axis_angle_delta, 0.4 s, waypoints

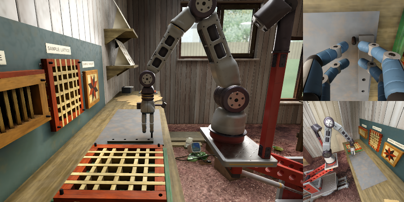R 681 1 915, 0 1 -100, 0 100 1, 16, tips 19 -16 147, 18 16 147, -18 16 146, -18 -16 146. Camera 657 808 1245, 1 -97 -23, -100 -1 0

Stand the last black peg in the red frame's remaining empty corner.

position: -0.1 0.2 -2.2; gripper: 1.6; thumb: 0.0 0.0 0.0; index: 0.0 0.1 0.0; middle: 0.0 0.0 0.0; ring: 0.0 0.0 0.1
